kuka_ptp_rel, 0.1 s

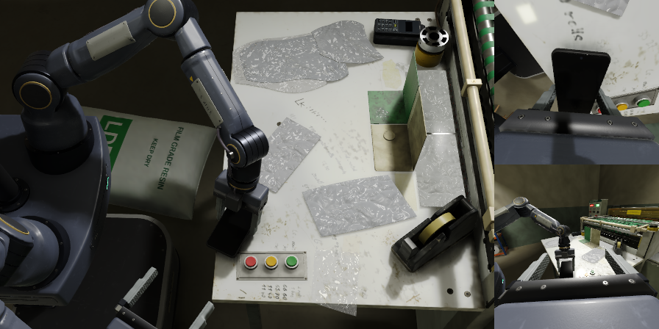R joints 33 16 -13 108 69 90 40, 429 -287 274, 50 86 -7, 87 -50 5, 110. L joints 3 64 37 81 140 -57 111, 496 -33 24, -14 -30 -94, 91 -42 0, 74. Torso joints 440. Camera 615 -605 1232, -7 51 -86, 100 5 -5

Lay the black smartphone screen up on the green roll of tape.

L: GRIP(102.4)
